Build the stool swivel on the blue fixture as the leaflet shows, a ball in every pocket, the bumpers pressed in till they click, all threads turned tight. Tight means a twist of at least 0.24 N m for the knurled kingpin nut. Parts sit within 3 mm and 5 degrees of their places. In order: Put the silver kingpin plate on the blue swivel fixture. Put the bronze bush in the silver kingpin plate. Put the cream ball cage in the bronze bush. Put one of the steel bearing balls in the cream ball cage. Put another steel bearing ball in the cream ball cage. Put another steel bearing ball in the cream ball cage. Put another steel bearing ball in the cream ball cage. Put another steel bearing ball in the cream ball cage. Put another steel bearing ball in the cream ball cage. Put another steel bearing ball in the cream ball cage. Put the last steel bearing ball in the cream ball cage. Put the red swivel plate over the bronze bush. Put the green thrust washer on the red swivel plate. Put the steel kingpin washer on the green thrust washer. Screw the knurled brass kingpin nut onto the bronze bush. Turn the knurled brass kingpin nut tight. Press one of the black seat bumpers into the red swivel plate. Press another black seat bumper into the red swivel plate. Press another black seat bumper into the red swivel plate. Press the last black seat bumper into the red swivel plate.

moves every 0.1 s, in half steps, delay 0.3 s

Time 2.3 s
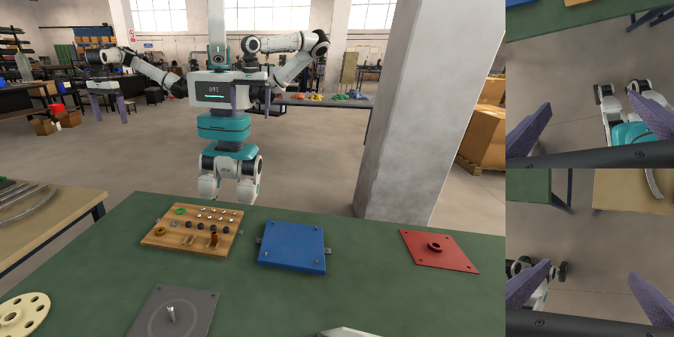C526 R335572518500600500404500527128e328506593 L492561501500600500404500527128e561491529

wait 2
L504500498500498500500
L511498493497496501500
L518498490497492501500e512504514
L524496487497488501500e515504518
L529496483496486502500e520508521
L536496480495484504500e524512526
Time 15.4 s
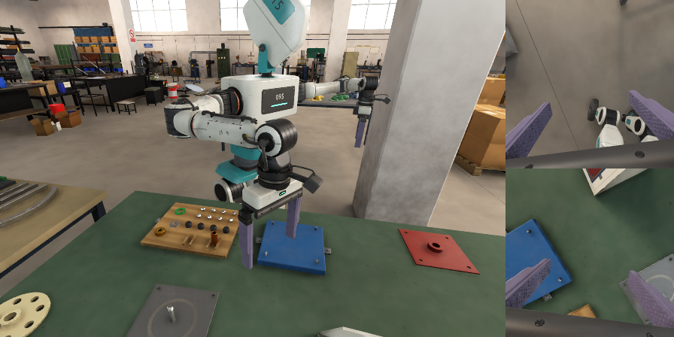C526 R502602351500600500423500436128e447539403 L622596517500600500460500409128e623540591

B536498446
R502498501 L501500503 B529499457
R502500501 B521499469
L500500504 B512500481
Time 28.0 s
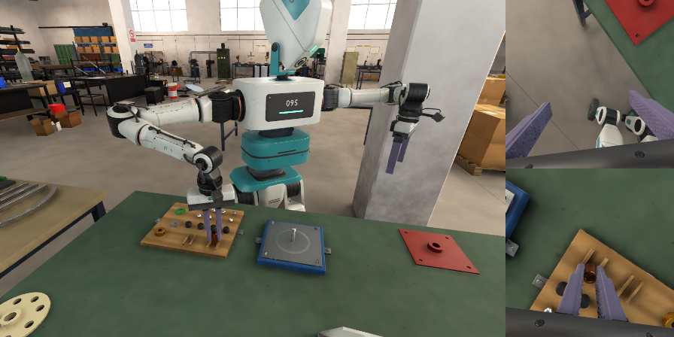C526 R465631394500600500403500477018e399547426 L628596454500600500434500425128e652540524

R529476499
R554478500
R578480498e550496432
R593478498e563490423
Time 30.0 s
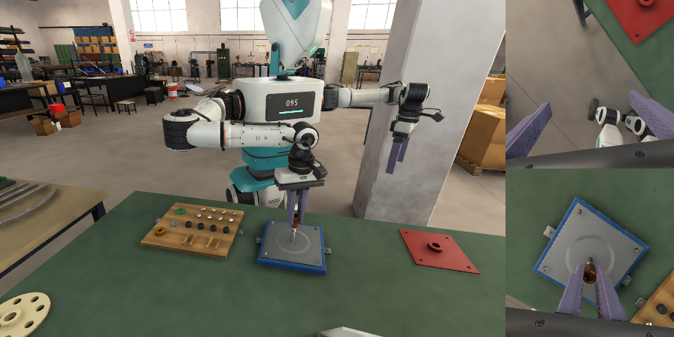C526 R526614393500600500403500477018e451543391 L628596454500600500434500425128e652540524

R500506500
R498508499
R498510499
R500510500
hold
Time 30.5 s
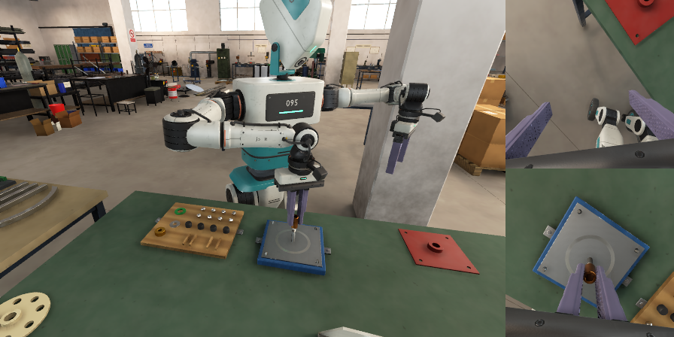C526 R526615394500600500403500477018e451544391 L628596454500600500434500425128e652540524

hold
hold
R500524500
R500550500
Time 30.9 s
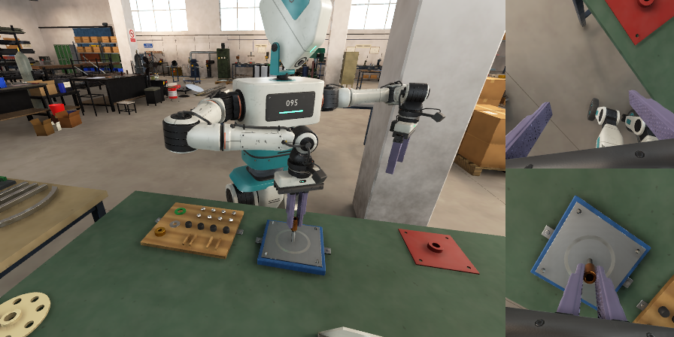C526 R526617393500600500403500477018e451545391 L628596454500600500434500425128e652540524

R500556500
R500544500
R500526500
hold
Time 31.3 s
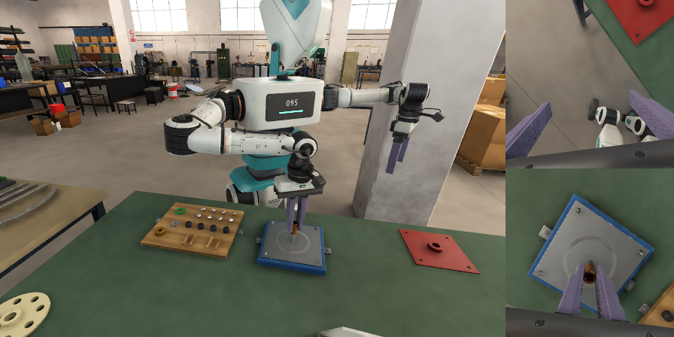C526 R526622393500600500403500477018e452547391 L628596454500600500434500425128e652540524

hold
R500500500500500500534
hold
hold
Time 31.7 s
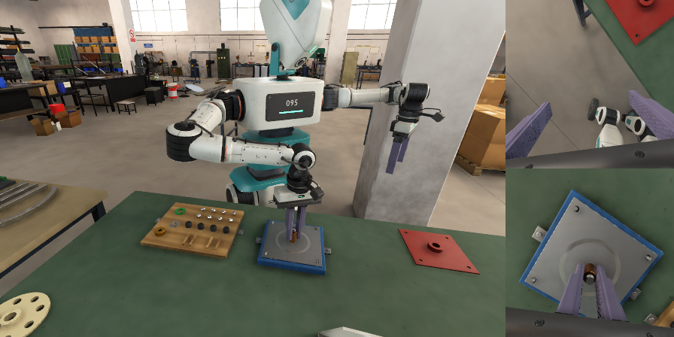C526 R526628393500600500403500477018e452551391 L628596454500600500434500425128e652540524

hold
hold
hold
R500494500
R498468499
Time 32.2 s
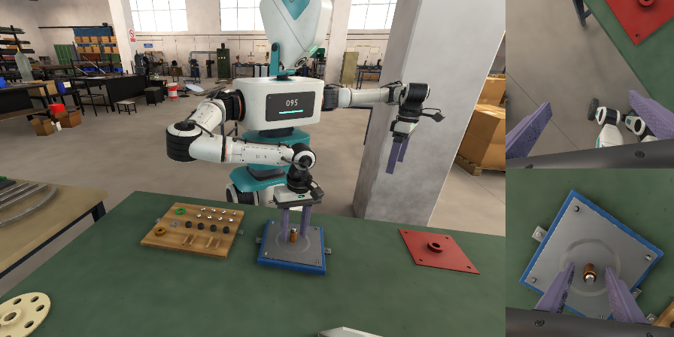C526 R526628393500600500403500477052e452551391 L628596454500600500434500425128e652540524

R494440499
R471440490496506500500e472462504
R444458480492512502500
R417480471493516503500
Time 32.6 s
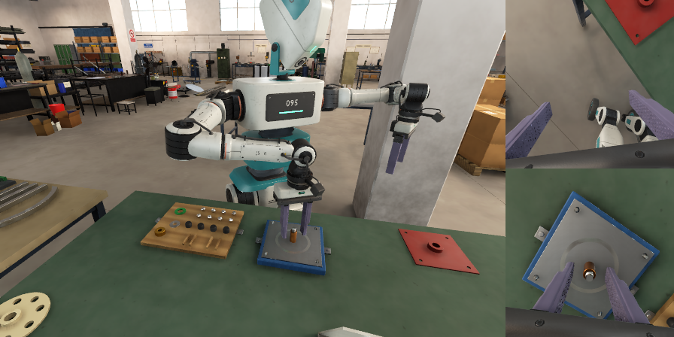C526 R526624393500600500403500477052e452549391 L628596454500600500434500425128e652540524

R401496463493516503500
R392504463492514502500
R390506461492514502500
R392506463492516502500
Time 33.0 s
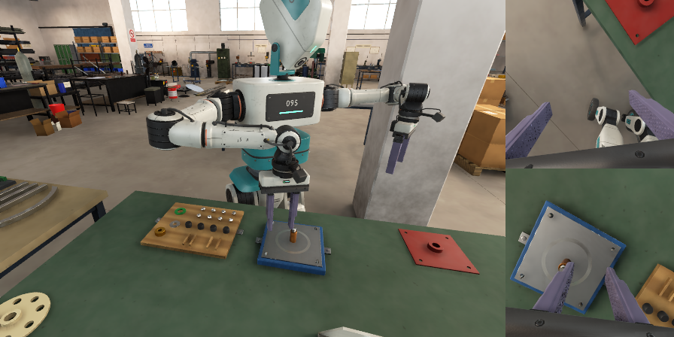C526 R509616387499600494401498488052e435544395 L628596454500600500434500425128e652540524

R392508463491516504500
R392508463491514504500e428498557
R392506463492514505500e436496559
R392506463493516503500e442498561
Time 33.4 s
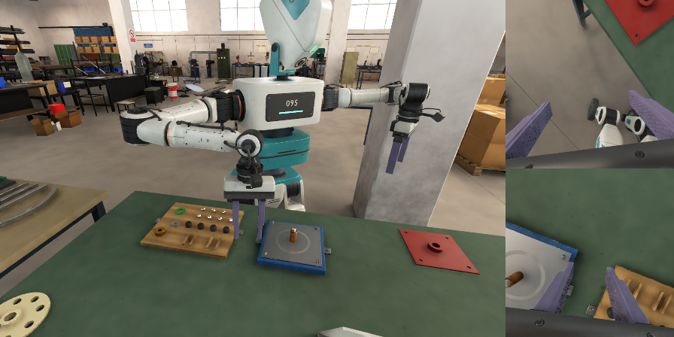C526 R488617380497599489400497498052e420545404 L628596454500600500434500425128e652540525

R391506460492516502500
R390506461491516504500
R392506463491516504500
R392506463491514504500
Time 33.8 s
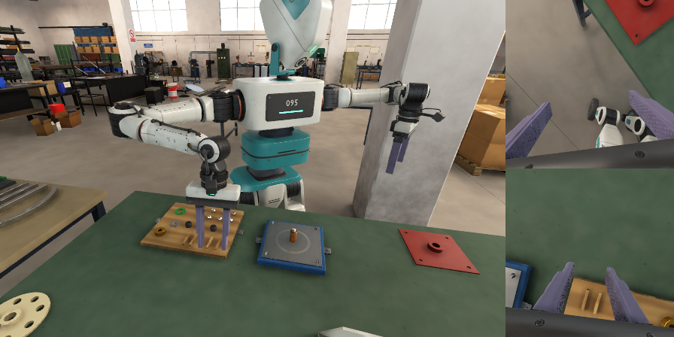C526 R465619371494598484401495509052e405544417 L628596454500600500434500425128e652540525

R391506460491514504500
R390506461492516502500
R392506463492516502500
R392506463491516504500
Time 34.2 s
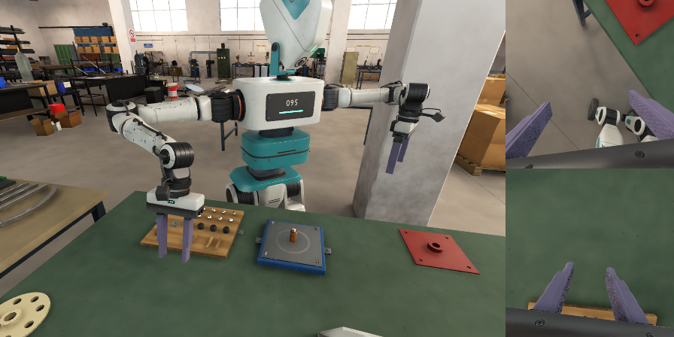C526 R441620363490597478402495521052e397545430 L628596454500600500434500425128e652540525

R392506463489516503500
R392506463489514503500
R389506463492514502500e497504510
R390504461492516502500e499506502
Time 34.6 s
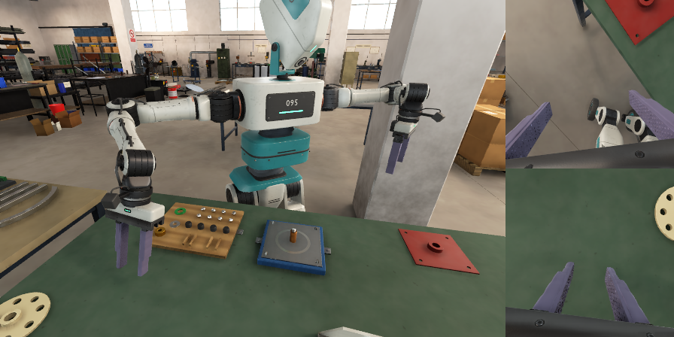C526 R414622353485595473406495534052e392544439 L628596454500600500434500425128e652540525

R392504463491516504500e504504493
R392506463491514504500
R392506463491514504500
R392506463491516504500
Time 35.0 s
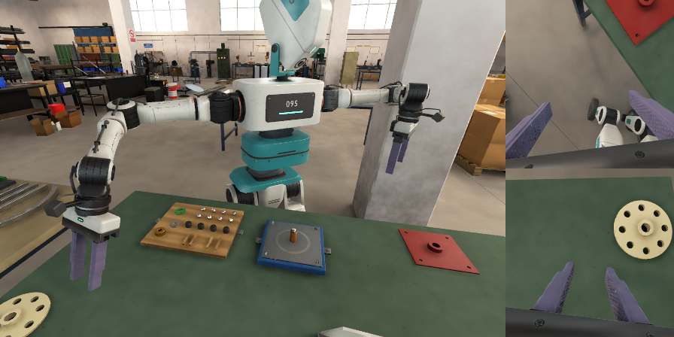C526 R393623346482594470410496543052e392545439 L628596454500600500434500425128e652541524

R396506463489516503500
R410506467489516503500
R428504473491514504500e519504465
R460502485e513500478
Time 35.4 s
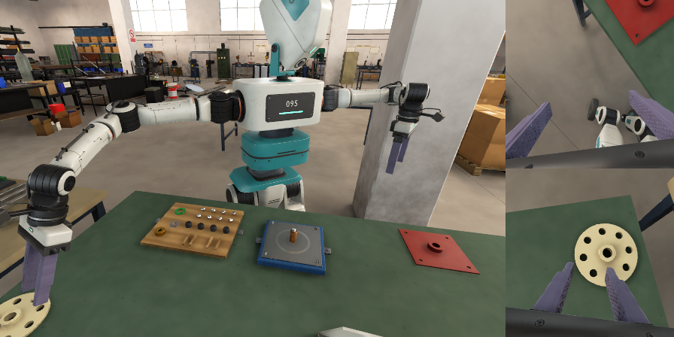C526 R369624338476591466415498553052e394545435 L628596454500600500434500425128e652541524

R488500493e505500491
Re500500500
R503500499500502500500
hold
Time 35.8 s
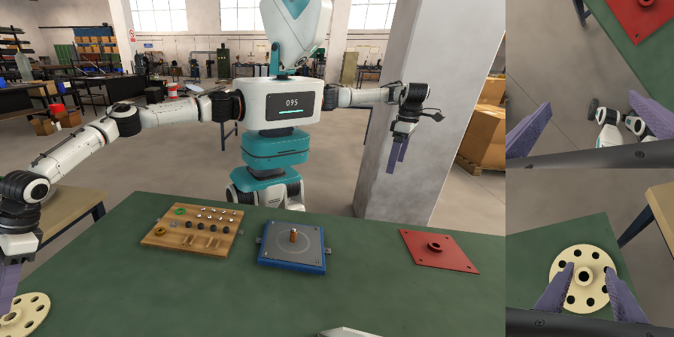C526 R356625334473589464420500560052e398546428 L628596454500600500434500425128e652540524

R501500498
hold
hold
R505524499
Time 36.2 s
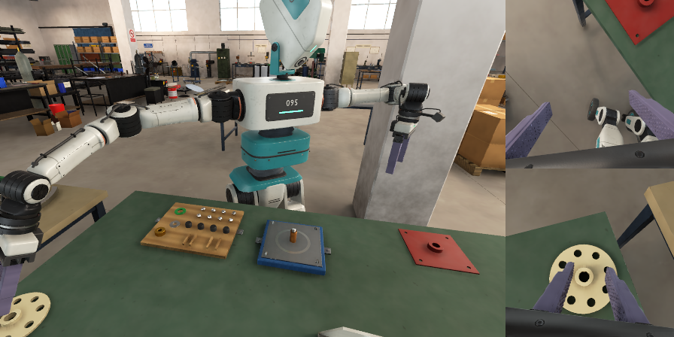C526 R357625334472589464420500560052e398546428 L628596454500600500434500425128e652540524

R511546497
R508548498
R504538500
R502520501
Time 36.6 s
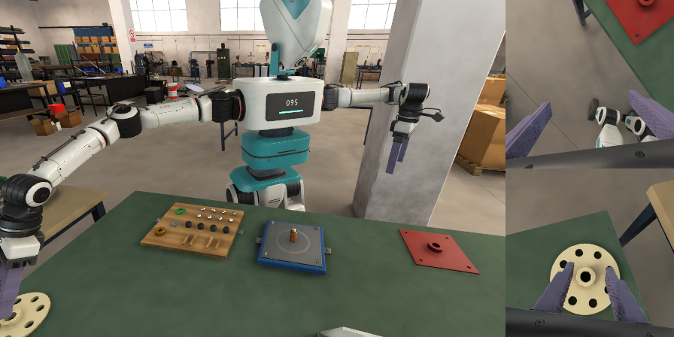C526 R357628333472589464420500560052e398547427 L628596454500600500434500425128e652540524

R500506500
hold
hold
R502500501500500500478
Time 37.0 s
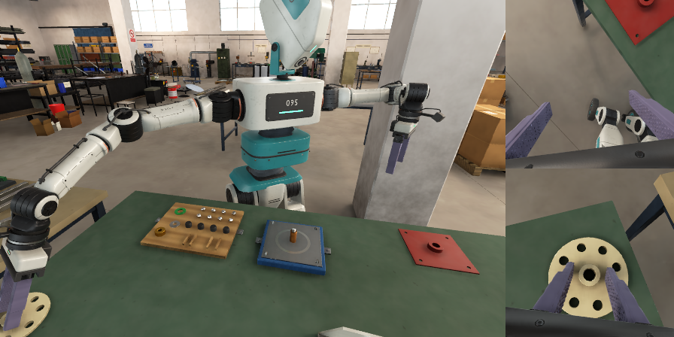C526 R358635333472589464420500560052e400549425 L628596454500600500434500425128e652540524

hold
R500500500
hold
R503498499500500500496
R512486503
R529474510
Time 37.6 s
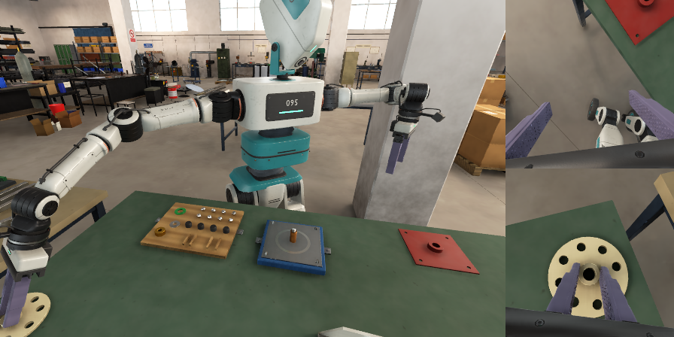C526 R358635333472589464420500560033e400549425 L628596454500600500434500425128e652540524

R559472522
R587480530
R600486535
R605488535501498498500
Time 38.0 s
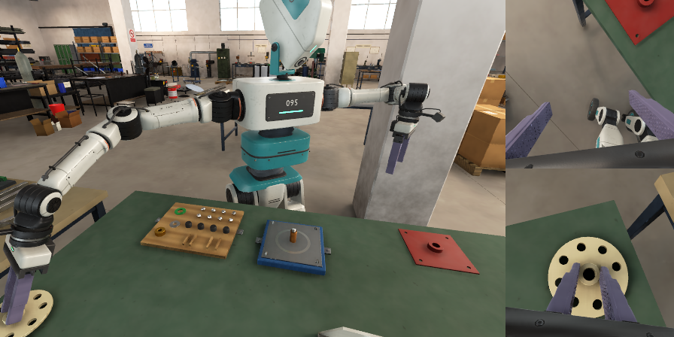C526 R363631335472589464420499560033e396546430 L628596454500600500434500425128e652540524

R605488538
R607488536
R605488538
R607490536
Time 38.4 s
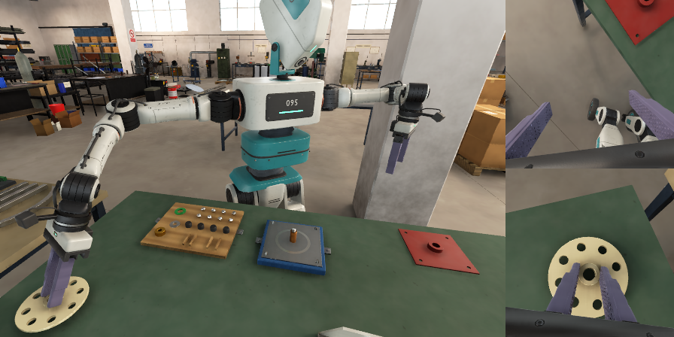C526 R382628341472589463420500560033e393544437 L628596454500600500434500425128e652540524

R605490538
R607490536
R607490536501498498500
R605488535
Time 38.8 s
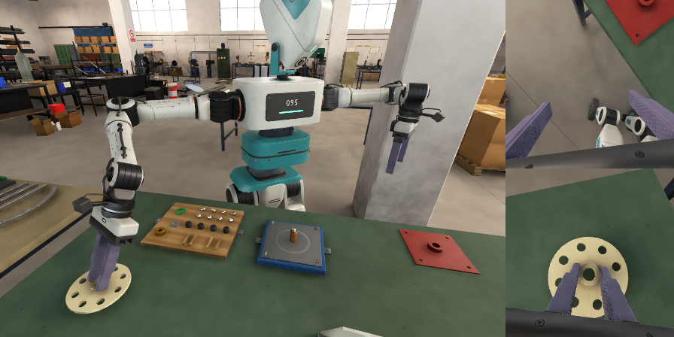C526 R405625349472589463420500560033e392543439 L628596454500600500434500425128e652540524

R605488535
R604488537
R605488535e535510439
R607488536e543508433
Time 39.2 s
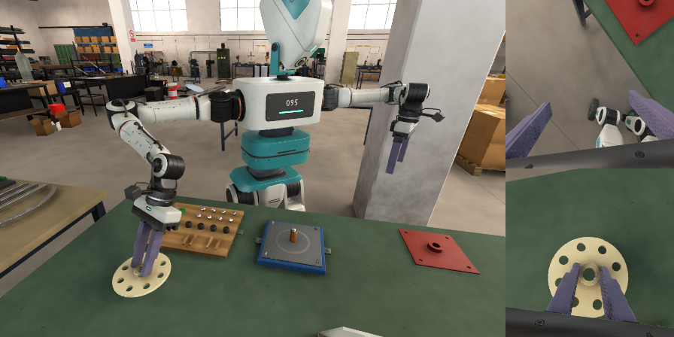C526 R430622358473589463419500559033e395545432 L628596454500600500434500425128e652540524

R605488535e551508431
R604488537e562508428
R604488537500498500500
R605488535
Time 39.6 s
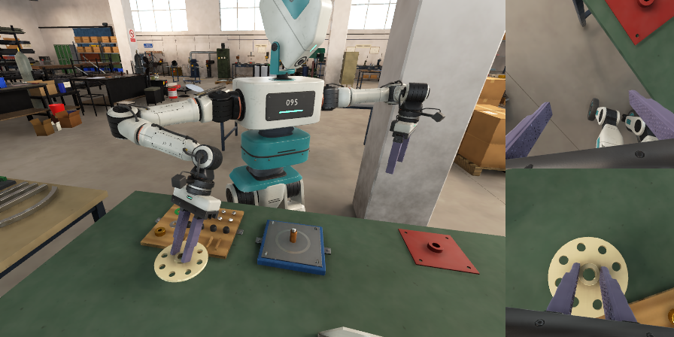C526 R451620365473589463419500559033e402547422 L628596454500600500434500425128e652540524

R604488537
R605488535
R605488535e607492443
R607488536e613466449
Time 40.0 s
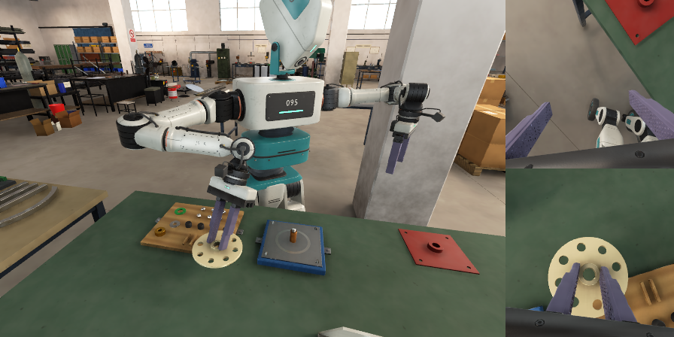C526 R473617374473589462419500559033e417549406 L628596454500600500434500425128e652540524

R605488538501498498500e618452459
R605490538e619444474
R603494534e620454486
R599498534e610482496
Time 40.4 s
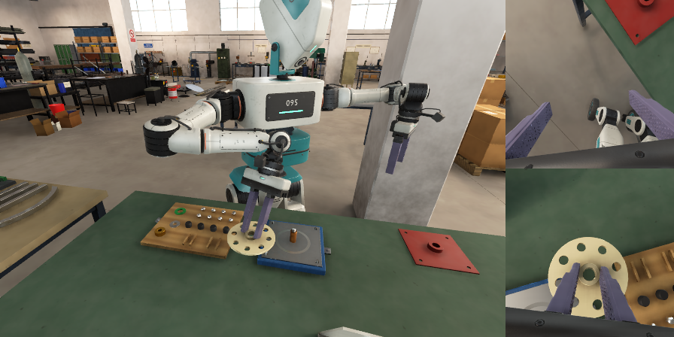C526 R496615381473589462419500559033e441547394 L628596454500600500434500425128e652540524

R578504529e585502502
R554506519
R527506509
hold
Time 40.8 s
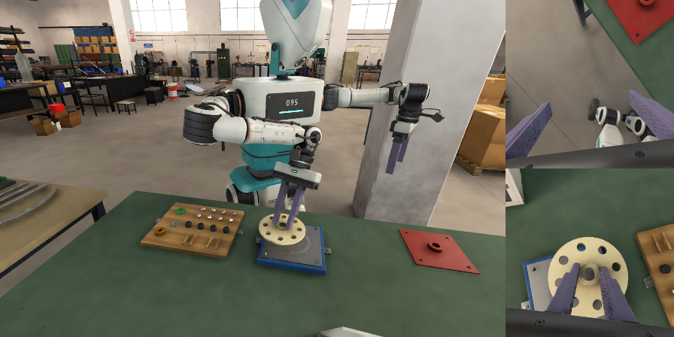C526 R521613390473589463419500558033e471539390 L629596454500600500434500425128e652540524

hold
hold
R500502500501500503500
R500506500502500504500
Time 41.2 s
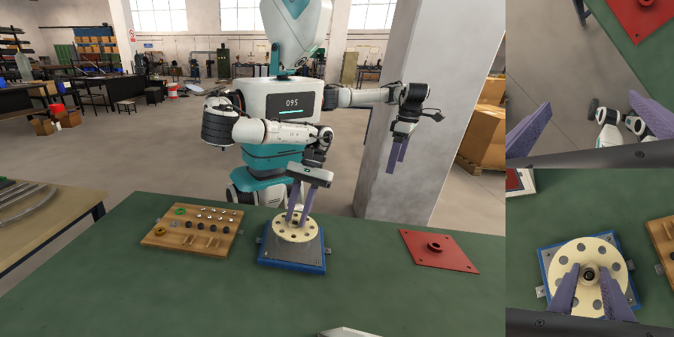C526 R526614392474589463419500558033e475540391 L628596454500600500434500425128e652540524

R500508500504500505500
R500508500503498507500e509496501
R500508500503498507500e517488503
R501508498504500505500e512486503
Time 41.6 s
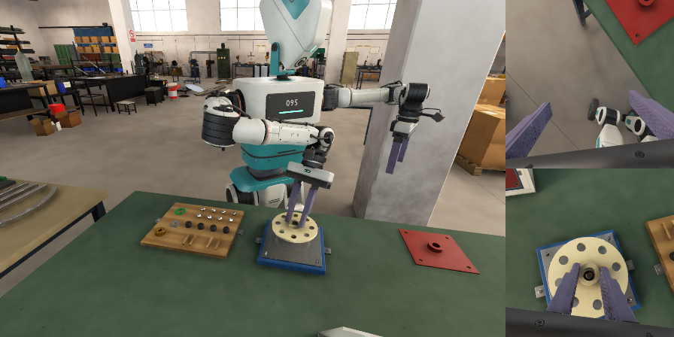C526 R526615392472589464419499558033e475541391 L628596454500600500434500425128e652540524

R500508500504500505500e514488504
R500508500504500505500e512500503
R502506501502500504500e511506502
R503508499e504506500
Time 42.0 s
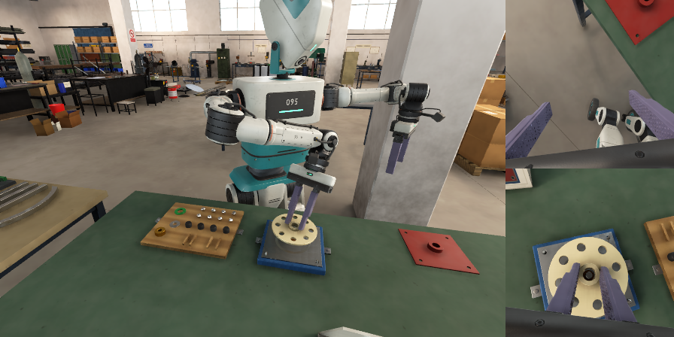C526 R526617392469589466418493557033e478539391 L628596454500600500434500425128e652540525

R501506498e500502500
R500504500
R497504501
R496504502
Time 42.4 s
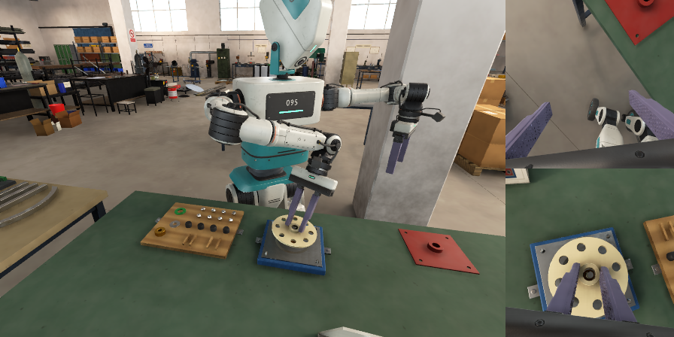C526 R526619392466588468419490557033e480539392 L628596454500600500434500425128e652540524

R495506501499500497500
R495506501497500493500
R495508501494500491500
R493508503492500490500
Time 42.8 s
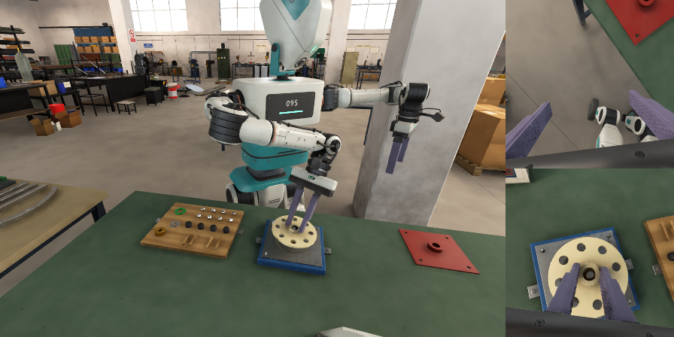C526 R526619392466588468419490557033e480539391 L628596454500600500434500425128e652540524

R495510501495500492500
R496512502
R498506499
R501502498
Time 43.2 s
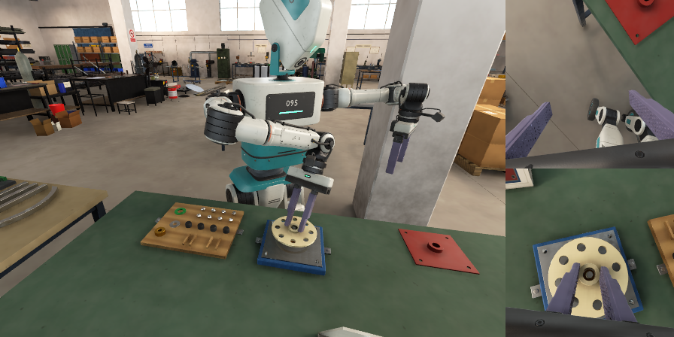C526 R526619392473589463418499557033e477539391 L628596454500600500434500425128e652540524

R502500497
R505500496
hold
R500500500498500499500
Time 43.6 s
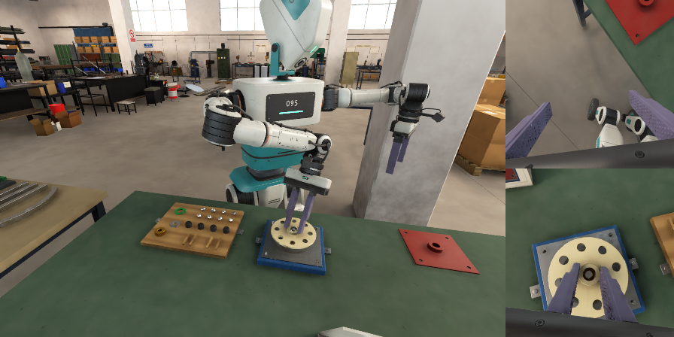C526 R525621392474589463418499557033e476540391 L628596454500600500434500425128e652540524

R500504500
R500506500
R500506500
hold
